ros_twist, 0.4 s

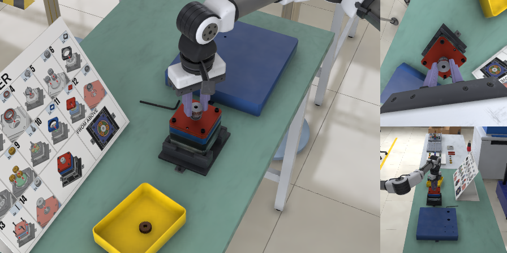R 709 248 128, 0 1 -100, 45 89 1, 28. Camera 203 979 1024, 39 -55 -73, -81 -59 1

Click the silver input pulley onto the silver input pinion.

twist: {linear: {x: 0.000, y: 0.000, z: -0.005}, angular: {x: 0.00, y: 0.00, z: 0.00}}
gripper: {position: 0.000}
